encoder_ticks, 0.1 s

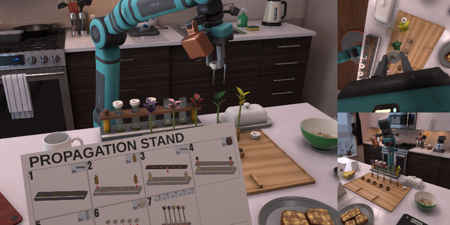R joints -33 3 70 12 106 90, 534 365 291, -12 16 -98, 80 60 0, 33. Camera 1488 79 582, -90 14 -42, 15 99 -1
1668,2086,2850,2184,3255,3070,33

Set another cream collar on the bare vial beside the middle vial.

1686,1979,3002,2182,3210,3086,27
